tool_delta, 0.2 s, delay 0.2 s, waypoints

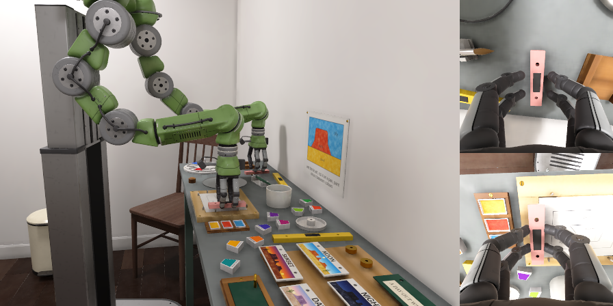R -5 365 1016, 0 100 0, -19 0 98, 16, tips 18 -15 145, 18 17 146, -18 17 145, -18 -15 145. L 127 383 1541, 0 100 -1, -31 0 95, 36, tips 18 26 147, 18 -26 146, -18 -27 147, -18 27 146. Base. Camera 413, 0 20 98, 100 -1 0

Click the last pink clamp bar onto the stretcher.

R501500521498500500486t501541469i500443446m500444447r500554450 L500500512500500500486t500491500i500507500m500508500r500492500 B500500500
